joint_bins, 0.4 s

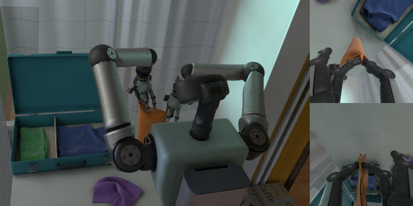R joints 113 28 -115 101 -63 11 -9, 574 -103 261, 15 12 -98, -98 13 -13, 0, tips 0 -12 143, 23 77 145, 0 6 142, -23 89 140. L joints 133 13 -127 95 -53 29 23, 590 54 364, 18 -8 -98, 86 50 12, 0, tips 0 11 143, 23 -78 145, 0 -7 144, -23 -77 145. Torso joints 785. Base. Camera -670 447 1320, 76 -28 -59, -26 -96 13

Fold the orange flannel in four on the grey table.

138 120 119 122 121 135 119 0 128 128 128 128 128 128 128 128 128 128 128 128 121 130 129 128 129 124 91 0 128 128 128 128 128 128 128 128 128 128 128 128 128 128 128 128
